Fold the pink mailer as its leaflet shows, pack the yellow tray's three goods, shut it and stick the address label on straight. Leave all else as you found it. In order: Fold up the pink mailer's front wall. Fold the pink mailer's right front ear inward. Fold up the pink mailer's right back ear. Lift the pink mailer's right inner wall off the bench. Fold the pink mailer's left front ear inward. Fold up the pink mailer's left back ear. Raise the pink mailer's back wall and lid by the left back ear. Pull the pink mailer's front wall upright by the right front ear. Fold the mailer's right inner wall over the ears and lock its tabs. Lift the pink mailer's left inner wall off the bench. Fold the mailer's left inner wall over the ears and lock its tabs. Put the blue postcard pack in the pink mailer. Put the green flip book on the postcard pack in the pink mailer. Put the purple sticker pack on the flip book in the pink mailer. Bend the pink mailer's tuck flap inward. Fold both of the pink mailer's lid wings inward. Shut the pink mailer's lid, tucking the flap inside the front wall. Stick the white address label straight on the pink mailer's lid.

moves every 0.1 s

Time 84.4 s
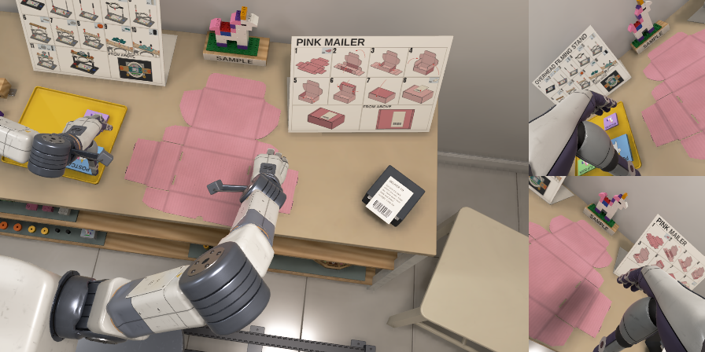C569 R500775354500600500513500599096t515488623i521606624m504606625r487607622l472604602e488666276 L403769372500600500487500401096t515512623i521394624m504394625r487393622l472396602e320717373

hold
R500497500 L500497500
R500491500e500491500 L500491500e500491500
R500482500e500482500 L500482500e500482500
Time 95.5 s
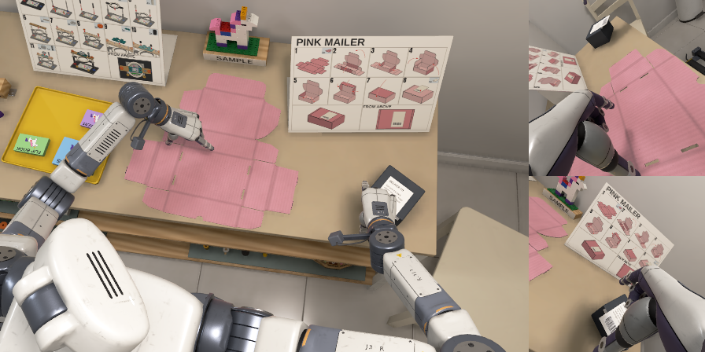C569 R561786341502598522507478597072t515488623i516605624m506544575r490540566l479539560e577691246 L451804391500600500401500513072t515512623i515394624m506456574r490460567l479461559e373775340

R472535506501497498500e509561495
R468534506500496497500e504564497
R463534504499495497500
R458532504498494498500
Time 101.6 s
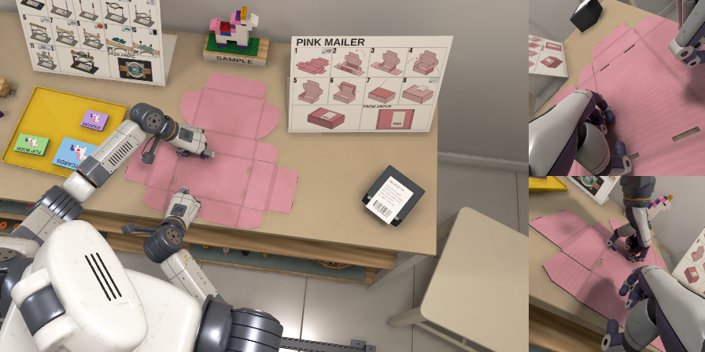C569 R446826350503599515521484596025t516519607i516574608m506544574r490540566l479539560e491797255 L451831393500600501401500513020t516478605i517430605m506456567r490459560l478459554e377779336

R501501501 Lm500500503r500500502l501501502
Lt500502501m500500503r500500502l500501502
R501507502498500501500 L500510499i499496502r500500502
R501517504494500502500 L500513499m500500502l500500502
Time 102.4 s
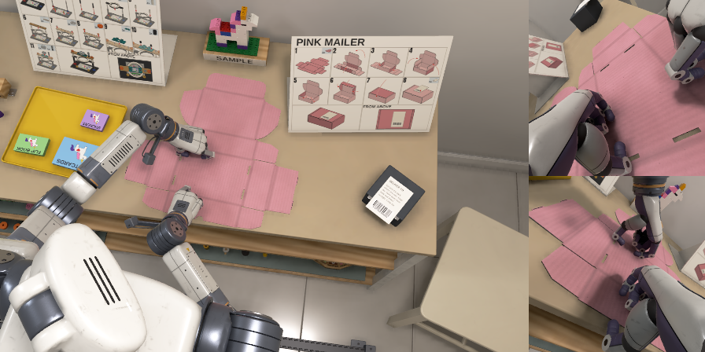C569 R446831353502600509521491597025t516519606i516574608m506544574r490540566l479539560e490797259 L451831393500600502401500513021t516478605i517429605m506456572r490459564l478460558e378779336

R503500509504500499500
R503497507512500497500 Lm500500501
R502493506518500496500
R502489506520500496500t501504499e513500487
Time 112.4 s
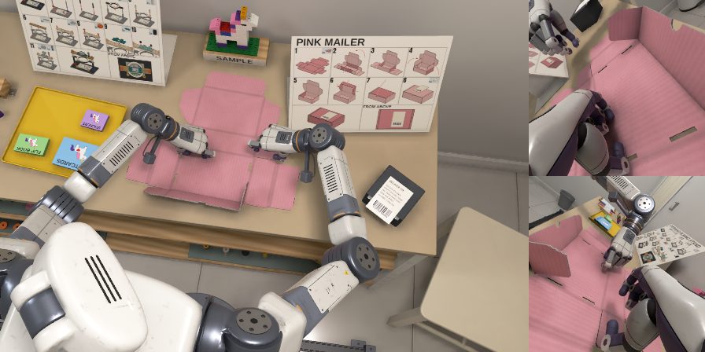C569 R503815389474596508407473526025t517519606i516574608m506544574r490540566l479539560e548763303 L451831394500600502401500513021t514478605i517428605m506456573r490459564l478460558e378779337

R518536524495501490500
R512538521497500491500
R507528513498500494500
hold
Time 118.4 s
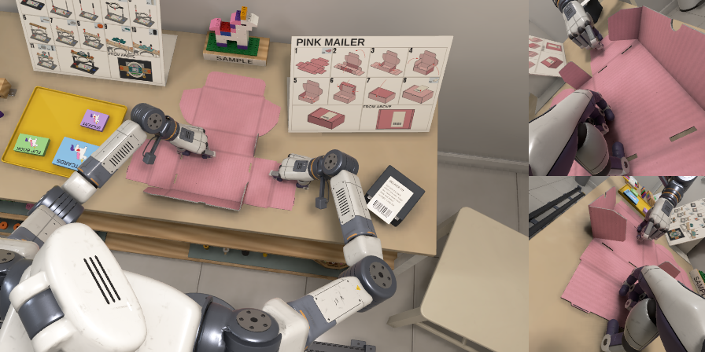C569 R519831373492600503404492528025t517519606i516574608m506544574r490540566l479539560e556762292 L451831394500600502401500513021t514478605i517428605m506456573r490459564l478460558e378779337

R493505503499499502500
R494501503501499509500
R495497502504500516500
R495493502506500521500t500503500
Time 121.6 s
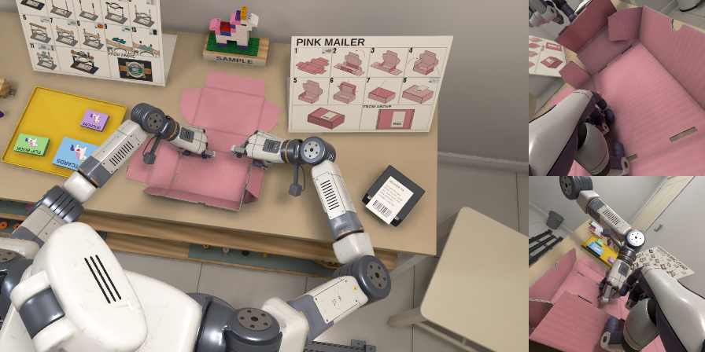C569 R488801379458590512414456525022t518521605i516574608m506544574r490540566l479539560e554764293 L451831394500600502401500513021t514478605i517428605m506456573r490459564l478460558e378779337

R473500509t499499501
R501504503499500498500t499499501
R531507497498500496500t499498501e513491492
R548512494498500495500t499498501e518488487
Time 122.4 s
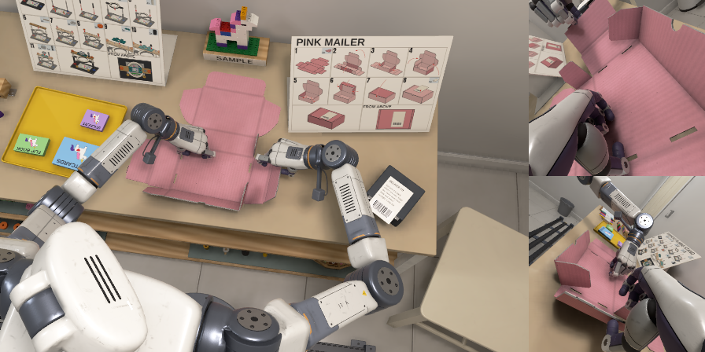C569 R509808374471595508408470526025t516519607i516574608m506544574r490540566l479539560e559760290 L451831394500600502401500513021t514478605i517428605m506456573r490459564l478460558e378779337

R516480491496499488500
R494469493497498488500
R477471498497498489500
R461481506497498490500
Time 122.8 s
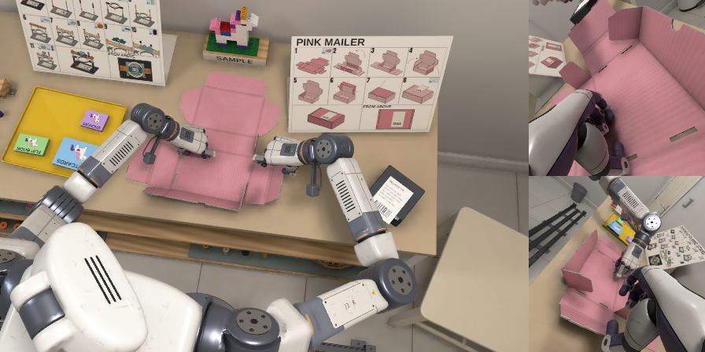C569 R506796371487599504404486525025t516519607i516574608m506544574r490540566l479539560e564753290 L451831394500600502401500513021t514478605i517428605m506456573r490459564l478460558e378779337

R452488513497498491500e486495534
R447493516496498491500e479497541
R451494516497498492500e477497539
R468497511498498495500
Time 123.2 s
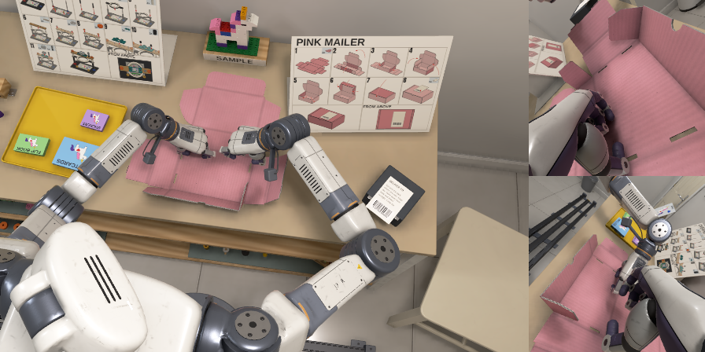C569 R486792375499600500403499523025t516519607i516574608m506544574r490540566l479539560e556751304 L451831394500600502401500513021t514478605i517428605m506456573r490459564l478460558e378779337

R488500506
hold
R502503503500500500500
hold
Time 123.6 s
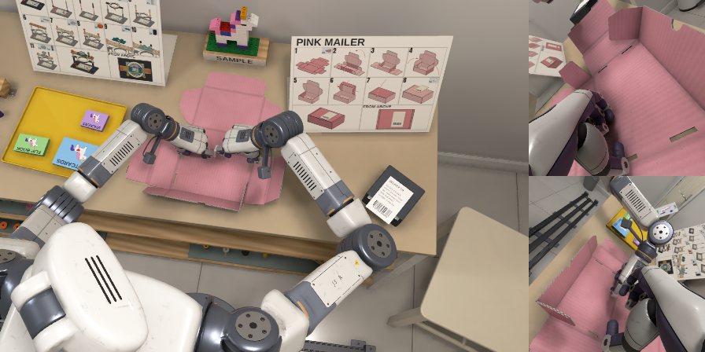C569 R485792376500600500403500522025t516519607i516574608m506544574r490540566l479539560e554751307 L451831394500600502401500513021t514478605i517428605m506456573r490459564l478460558e378779337

hold
Rt500500501i500501502m500500501
Rt501496508i500508510m500501512
Rt502486515i501519516m499514534
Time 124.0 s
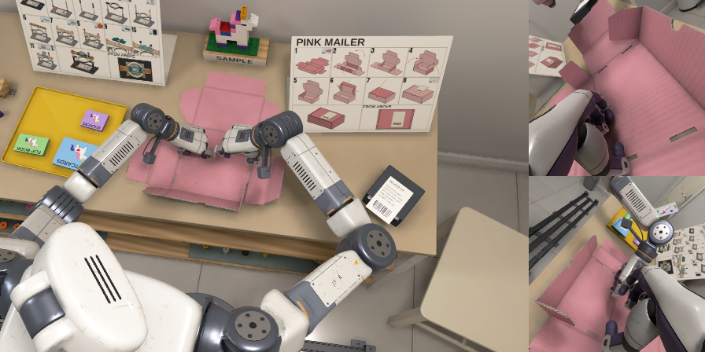C569 R485792376500600500403500522030t517517612i516580615m506543581r490540566l479539560e554751307 L451831394500600502401500513021t514478605i517428605m506456573r490459564l478460558e378779337

Rt500475515i505526513m499544547
Rt498475508i507521506m501557537
Rt500484502i506508502m502546517
Rt499494499i503504499m501525502
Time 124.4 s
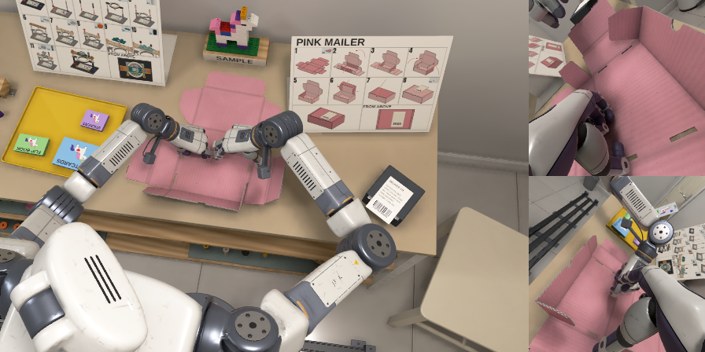C569 R485792376500600500403500522096t516490624i523604625m506600626r490540566l479539560e554751307 L451831394500600502401500513021t514478605i517428605m506456573r490459564l478460558e378779337

Rt499497499m500510499
Ri501503499
hold
hold
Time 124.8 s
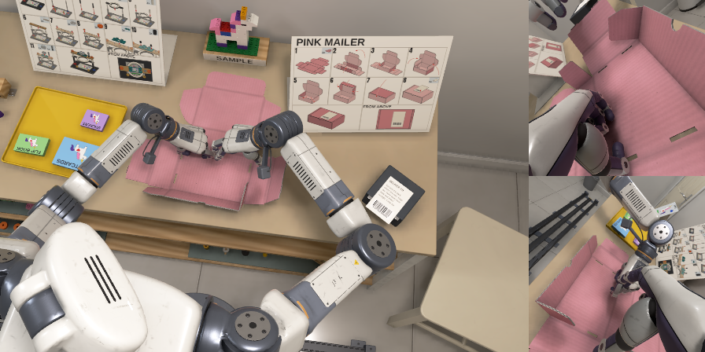C569 R485792376500600500403500522096t515488623i524605625m506606625r490540566l479539560e554751307 L451831394500600502401500513021t514478605i517428605m506456573r490459564l478460558e378779337

hold
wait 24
R497508505t500508502i500495501m500495500 L498509498
R494514506t500517502i500488501m500487500 L498497498
R493518506t500516501i500489500 L498485498
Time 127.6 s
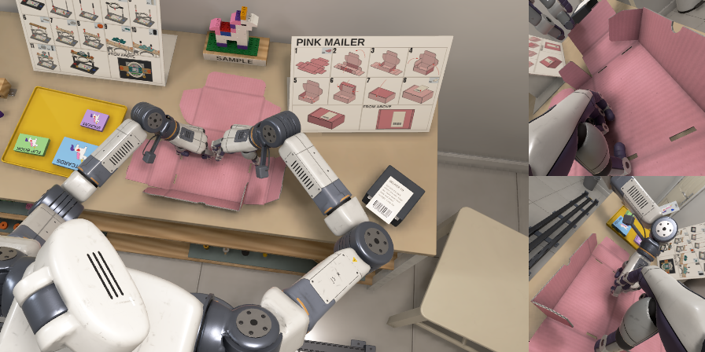C569 R484796377500600500403500522082t515499625i524595627m506598625r490540566l479539560e553752307 L451830393499600500401499513023t516479606i517427607m506456573r490459564l478460558e378779337

R493516504t500511500i500493499m500488500 L499474499t501501501
R492515502t500510499i500492499m500488500 L499469498m500500501r500500502l500500501
R492516503t500513500i500488500m500488500 L498470498t500501500
R493517504t500513500i500488500m500488500 L494475497500500498500t500501500
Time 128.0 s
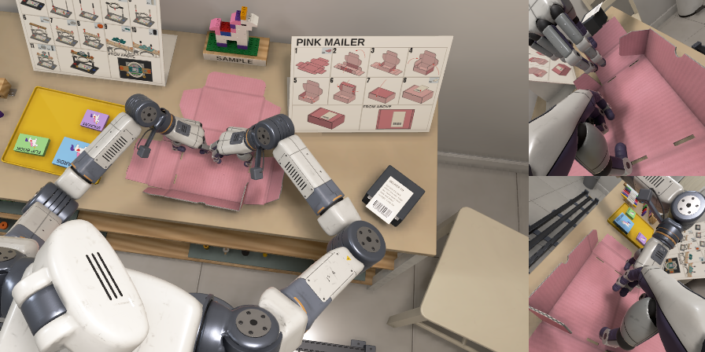C569 R481802379500600500403500522055t515514624i524583625m506583625r490540566l479539560e550755309 L450818392500600500401500513024t516480606i516426607m506456574r490459566l478460559e375777338

R493518504t500511500i500488500m500488500 L489480494501500496500
R492517503t500509500i500488500m500488500 L481486486501500493500
R492516503t500501500i500498500m500499500 L473490481502500490500
R492515504t501515497i499492499m500493498r500500498l500500498 L469494478503500488500
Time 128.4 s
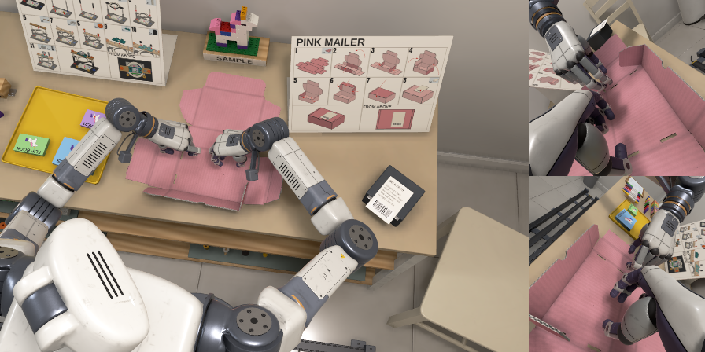C569 R478809380500600500403500522036t515522624i524573626m506573625r490540566l479539560e547758310 L442812387511599503401511513025t516481606i516426607m506456574r490459566l478460559e365779332

R493516504t500502499i500497499m500498499r500499500l501500500 L468496478503500487500
R494517503t501515496i499489498m500490498r500500498l500500499 L468498478503500487500
R495517502t499495501i501499500m500499501r500500501l500500501 L468498477503500488500
R496515501t500507499i500497500m500497500r500501499l500500499 L468497477502500488500
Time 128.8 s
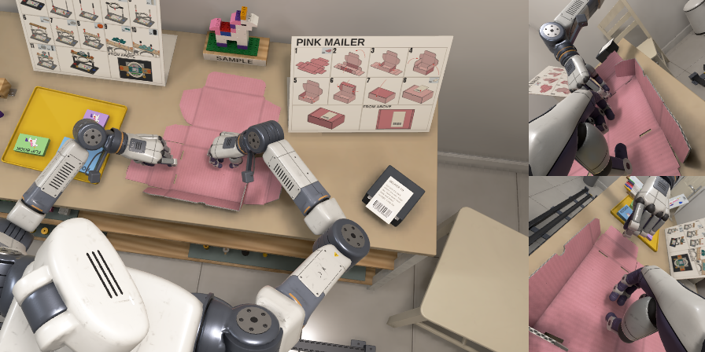C569 R475815381500600500403500522021t515531623i523566624m506567624r490540565l478539559e543761311 L430811378528596508405527514025t516481606i516426607m506456574r490459566l478460559e350782317

R498513501t499492502i501504501m500503501r500500501l500500501 L468497477502501488500
R498512501m500502501r500500501 L468498478503500488500e476500459
R499512501 L469499478503500488500e481499459
R500512500 L475501478503500488500
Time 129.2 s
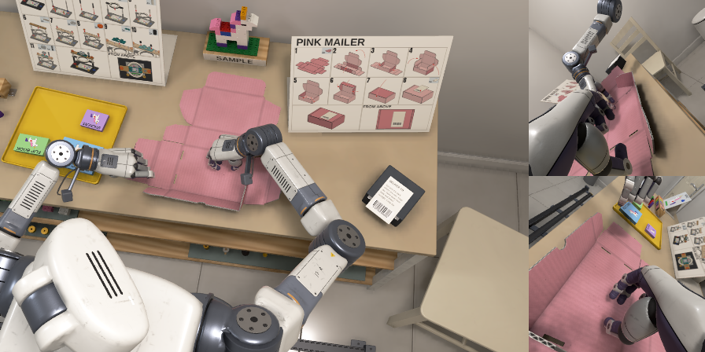C569 R474820382500600500403500522028t515525624i524569625m506569625r490540566l478539560e541763311 L418809369544589512411542516025t516481606i516426607m506456574r490459566l478460559e339781301

R501512499 L482504479503500488500
R500513500 L494509481502500489500
R500512500 L504513484502500490500
R500511500 L513517485502500490500
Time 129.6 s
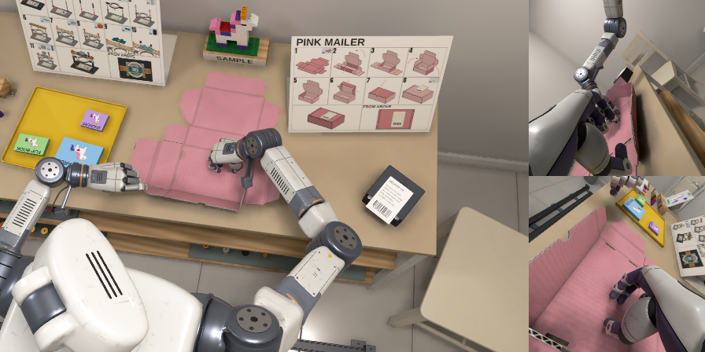C569 R475825381500600500403500522029t515525624i524569625m506569625r490540566l478539560e540764310 L417812361557581515418555517025t516481606i516426607m506456574r490459566l478460559e339783288

R500509500 L517519485502500490500
R500508500 L518520484502501491500
R500511500 L518519486502501491500
R501514500 L516517492502500492500
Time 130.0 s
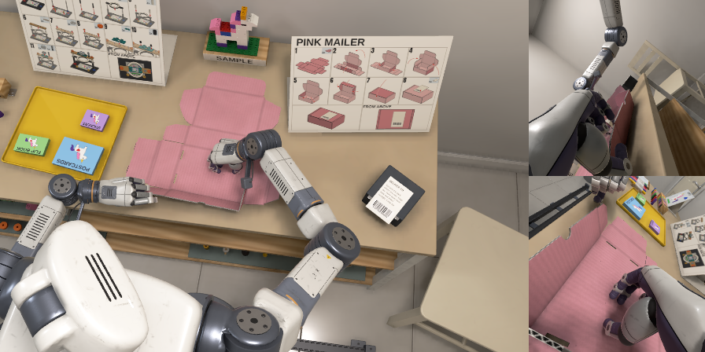C569 R474826382500600501403500523030t515523624i524568625m506568625r490540566l478539560e539765310 L425820355568572517426565520025t516481606i516426607m506456574r490459566l478460559e347787281

R501517499t500503500i499500500m500499500 L514513499501500493500
R502521499t500508499i499498500m500497499r500500498l501500498 L510507508
R502524499t501514497i499495499m500495498r500500497 L506502514500500499500
Rt501518496i499493499m500493498l501500497 L503501512
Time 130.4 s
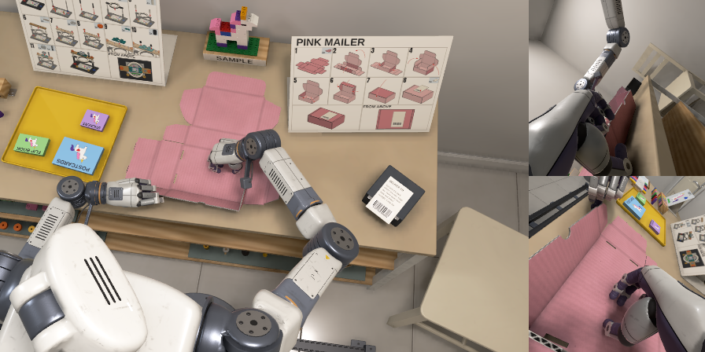C569 R474826382500600501403500523028t515523624i524568625m506564624r490540564l479539558e538765311 L428821357571568519430568521025t516481606i516426607m506456574r490459566l478460559e352790283

Rt501519496r500500497 L501501508
Rr500500497l501500497
Rt501514497m500501500r500500497
R505523498t501503500i499498501m500503501r500500497l500500498
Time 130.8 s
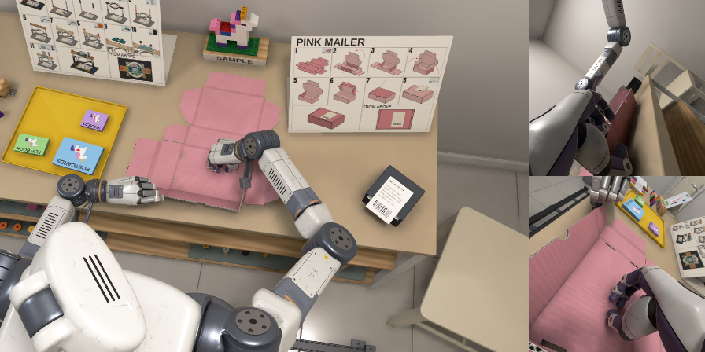C569 R473826382498600501403498522008t516539620i523562623m506561623r490540561l479539555e537765311 L428821358571568519430568520025t516481606i516426607m506456574r490459566l478460559e352790283

Rt500495502i500502502m500504501r500500497l500500498
Rt500493503i500503502m500504502l500501498
Rt500491503i500504502m500504502r499501499 L502502504
Rt499490503m500505502r499502500l500501500 L502502505
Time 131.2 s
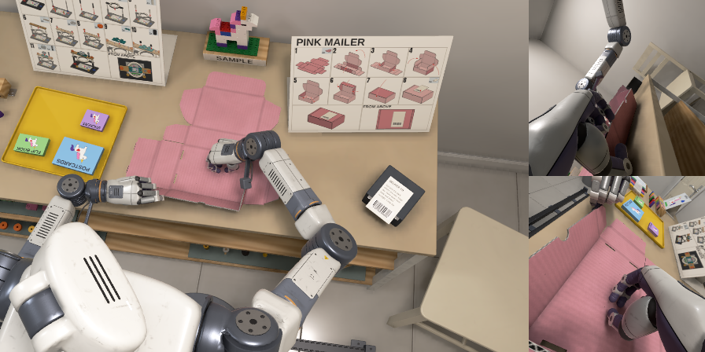C569 R473826382497600501403497522009t516539621i523563623m506563623r490540558l479540553e537766310 L428822358571568519429568521025t516481606i516426607m506456574r490459566l478460559e352790284

Rt499489503i500505502r499501502l500500502 L502502505
Rt499488503r500501503l500500503
Rr500500503
Rr500500503l501500502
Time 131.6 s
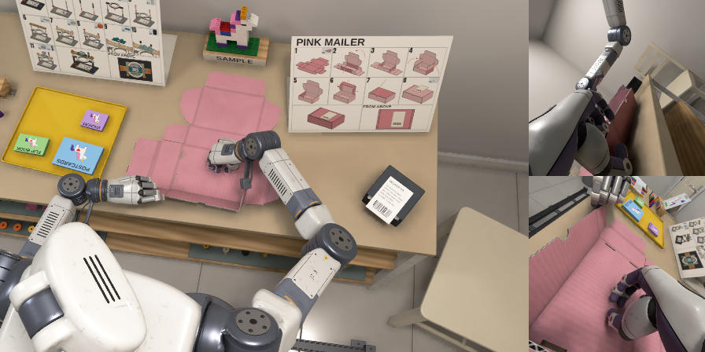C569 R473826382497600501403497522009t516539620i523563623m506563623r490541561l478540556e537766310 L428822358571568519429568521025t516481606i516426607m506456574r490459566l478460559e352790284

Rt499487504m500505502l501499502 L502500504
Ri500506503r500500502 L502495512500502501500
L504489520500504501500
Rl500500501 L507486525500506501500
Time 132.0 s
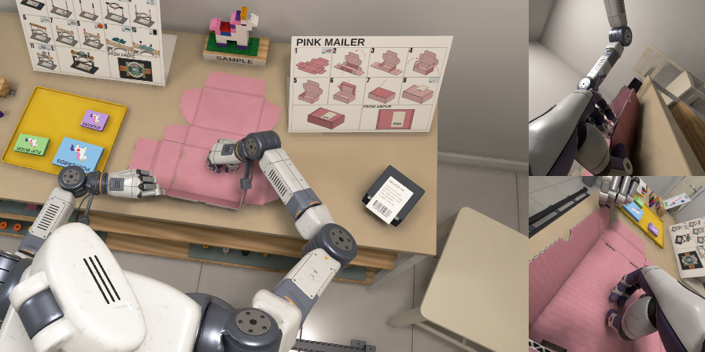C569 R473826382497600501403497522010t515538621i523563623m506564623r490541564l479539557e537766310 L429818363571569516430567523025t517481606i516426607m506456574r490459566l478460559e352790288

Rm501505502r500500501 L511487524499506502500
L517488521500504503500
L521490518500502504500
L526492513500500505500
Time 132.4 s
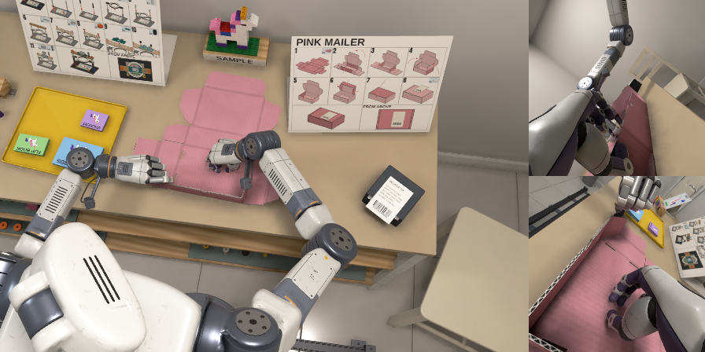C569 R473826382498600501403497522012t515537621i523563623m506565624r490541564l479539558e538766310 L435813370569572513428564527025t517481606i516426607m506456574r490459566l478460559e355790299

L528495509500499505500
L529499502
L529502497500499501500t499499500
L527506491500499502500t499498500
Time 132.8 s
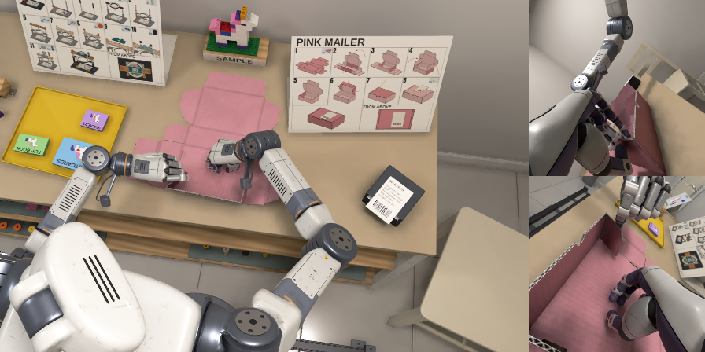C569 R473826382498600501403497522012t515537621i523563623m506565624r490541564l479539558e538766310 L446812369566574514425561526025t516481606i516426607m506456574r490459566l478460559e359791302

L523509487
L517511483500499503500
L512513482500499504500
L507511484
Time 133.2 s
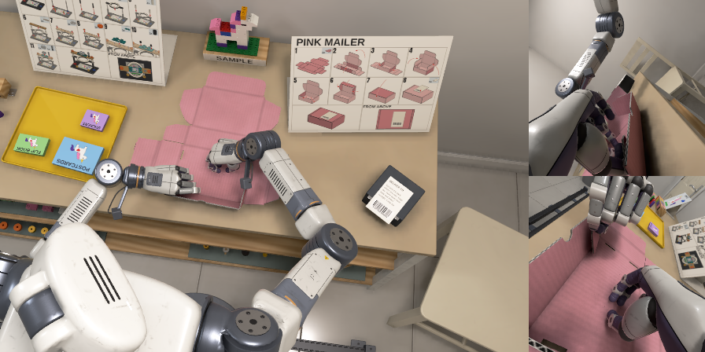C569 R473826382498600501403497522012t515537621i523563623m506565624r490541564l479539558e538766310 L452816361562577515422557526024t516480606i516426607m506456574r490459566l478460559e361792297

L503510489
L501508493
L500504497
L497488503
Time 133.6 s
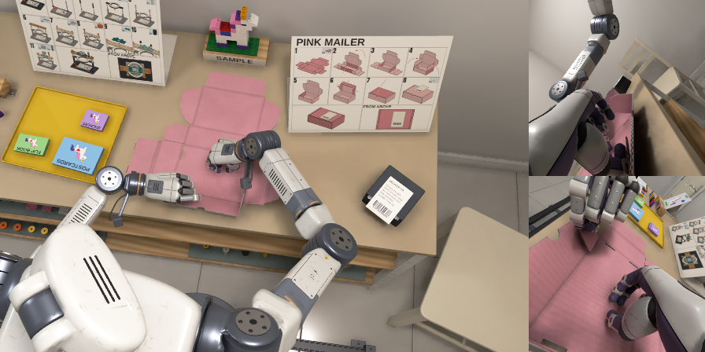C569 R473826382498600501403497522012t515537621i523563623m506565624r490541564l479539558e538766310 L452818358562577515422557526024t515480606i516426607m506456574r490459566l478460559e360792294

L494472508499499501500t502500499
L491466514499499503500
L489473521498499504500t501501500
L487487533496499507500
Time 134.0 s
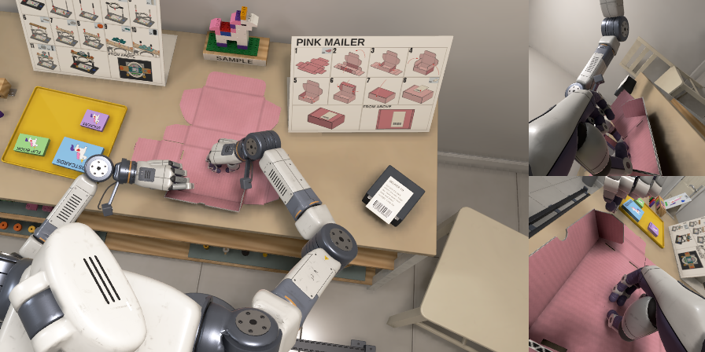C569 R473826382498600501403497522012t515537621i523563623m506565624r490541564l479539558e538766310 L448805363558580515420554524024t517480606i516426607m506456574r490459566l478460559e356790299

L485500544494499510500
L484507551493499512500
L484510554492498512500
L484510554492498513500
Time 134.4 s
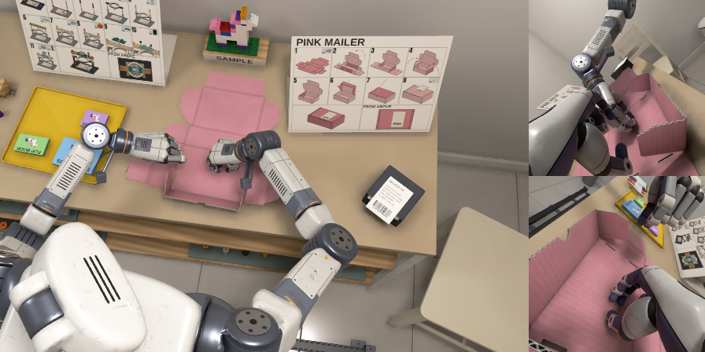C569 R473826382498600501403497522012t515537621i523563623m506565624r490541564l479539558e538766310 L440808382545589507411543518025t517481606i516426607m506456574r490459566l478460559e357785316

L484511553492499513500
L484512553493499513500
L485514550493498512500
L489520543495498511500
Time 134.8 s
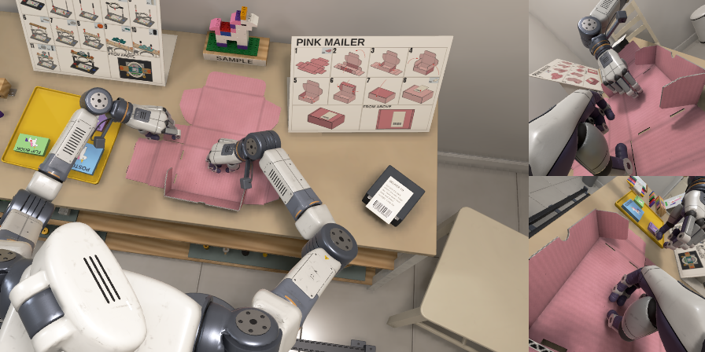C569 R473826382498600501403497522012t515537621i523563623m506565624r490541564l479539558e538766310 L433812401529596499405529512025t517481606i516426607m506456574r490459566l478460559e362777334

L492527536497499511500
L496535528500500510500
L499536522501500509500
L500526513501500506500
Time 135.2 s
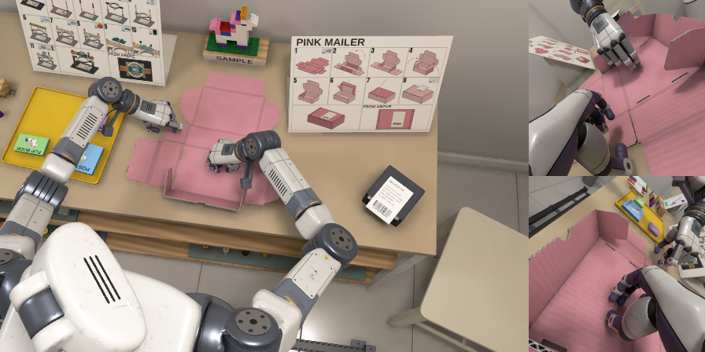C569 R473826382498600501403497522012t515537621i523563623m506565624r490541564l479539558e538766310 L430825411517599498402517512025t517481606i516426607m506456574r490459566l478460559e371771344

hold
hold
hold
L501503503
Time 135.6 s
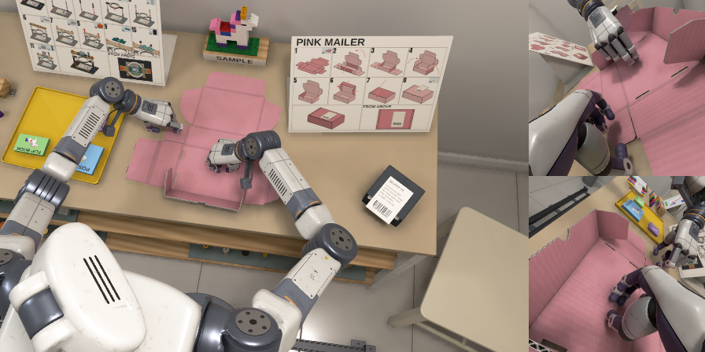C569 R473826382498600501403497522012t515537621i523563623m506565624r490541564l479539558e538766310 L430825411516599499402516512025t517481606i516426607m506456574r490459566l478460559e372771344

L502505503
L504514502500500504500
L506523501500499507500
L509519501500499506500
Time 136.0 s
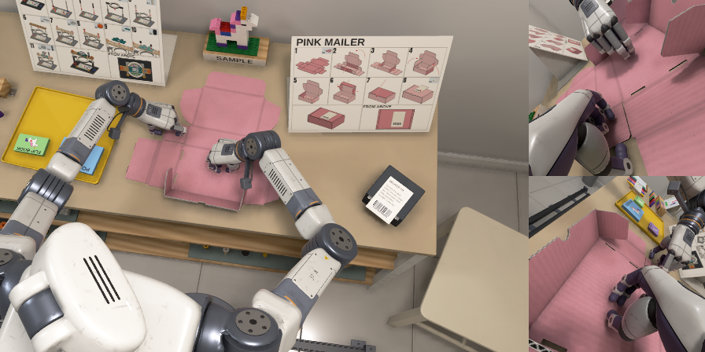C569 R473826382498600501403497522012t515537621i523563623m506565624r490541564l479539558e538766310 L431831411510599499401510511025t517481606i516426607m506456574r490459566l478460559e374771345

L511510501
L510506500
L508504501499500498500
L506501501498500491500t500499500
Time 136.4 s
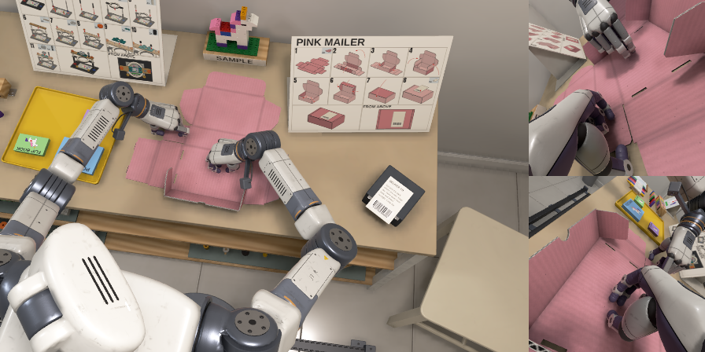C569 R473826382498600501403498522012t515537621i523563623m506565624r490541564l479539558e537766310 L433830411510600500401510511027t517483607i516426607m506456574r490459566l478460559e375771345

L505497501497500484500t500498500
L505493501497500480500t499497499
L506489501497501480500t500496498
L509486500498501486500t500495498
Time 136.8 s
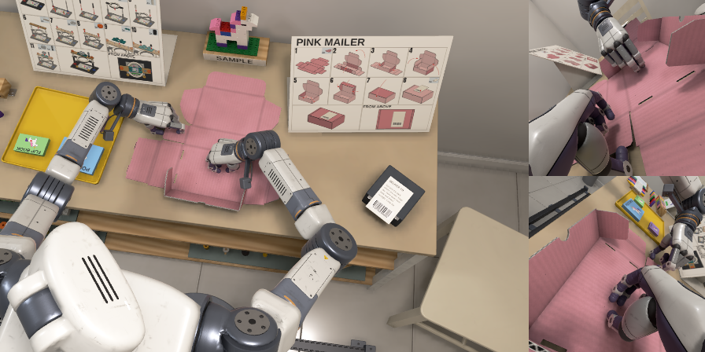C569 R473826382498600501403498522012t515536621i523563623m506565624r490541564l479539558e538766310 L433826410534594496407534511028t516484608i516426607m506456574r490459566l478460559e375772343

L513485500t501494497
L517485499499500499500
L521486498499500503500t503494498
L526489496500500506500t502495498
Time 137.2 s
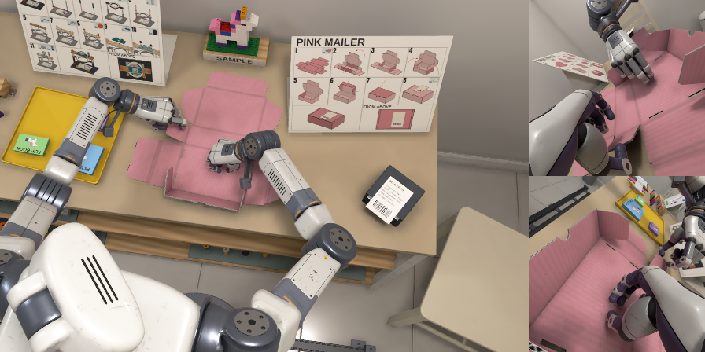C569 R473826382498600501403498522013t515536621i523562623m506565624r490541564l479539558e538765310 L437818410533594497406533510024t516480605i516426607m506456574r490459566l478460559e374773343

L530492495500501508500
L531498495500501509500
L530503495500500509500t502501501
L529508496499500506500t502503502
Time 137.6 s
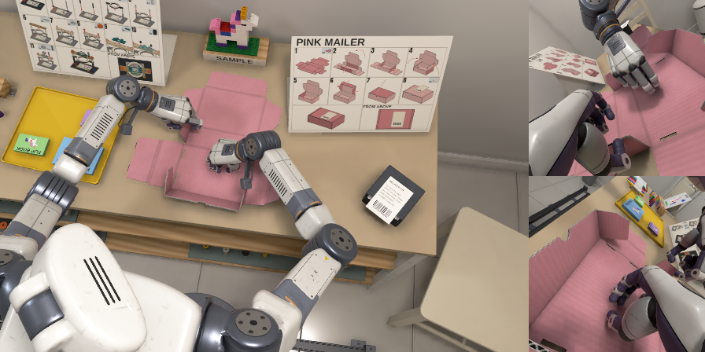C569 R473826382498600501403498522013t515536621i523563623m506566624r490541564l479539558e538766310 L448814408521598499403521511018t516474603i516426607m506456574r490459566l478460559e377772344

L528511496t502505503
L526515497499500499500t501507504
L525515498499500497500t500505503
L521518499499500497500
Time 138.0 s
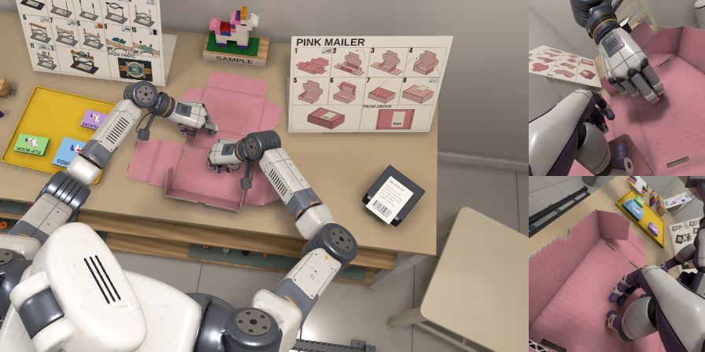C569 R473826382498600501403498522013t515536621i523563623m506566624r490541564l479539558e538766310 L458819405522597497403523511025t518481607i516426607m506456574r490459566l478460559e384773344

L518521499t499502501
L515524500500500499500t499501500
L512524501
L508520502t499500499
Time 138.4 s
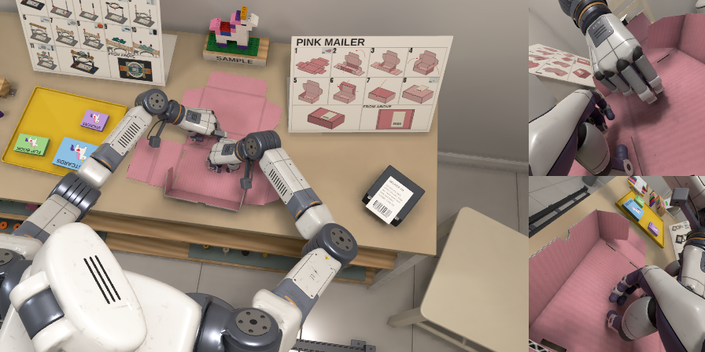C569 R473826382498600501403498522013t515536621i523563623m506566624r490541564l479539558e538765310 L463827404524597497404524511026t517482607i516426607m506456574r490459566l478460559e390773343

Lt500499499
L498496503500500501500t500499500
L494480504500500503500
L491466506500500504500
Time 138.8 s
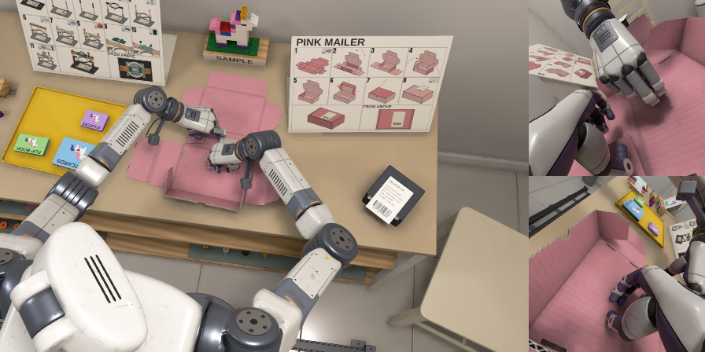C569 R473826382498600501403498522013t515536621i523563623m507566624r490541564l479539558e538766310 L461821405521598499403521511025t517481606i516426607m506456574r490459566l478460559e388773343

L488465505500500504500
L485473508500501505500t499499500e484491510
L482484511500501507500
L479496514500502508500
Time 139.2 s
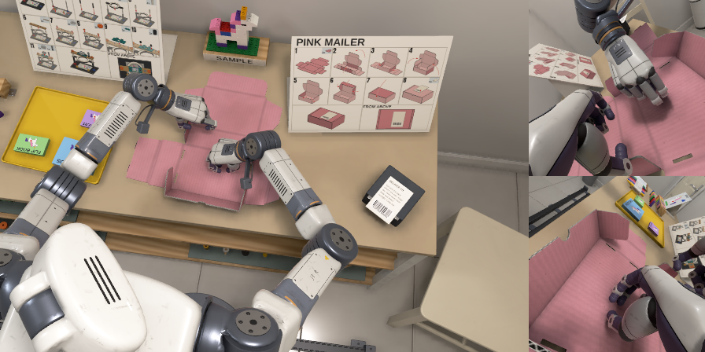C569 R473826382498600501403498522013t515536621i523563623m506566624r490541564l479539558e538766310 L454811407513599499402513512025t516481607i516426607m506456574r490459566l478460559e382770347

L476503515500503509500
L474506516500503509500
L476506515501503509500
L484506510
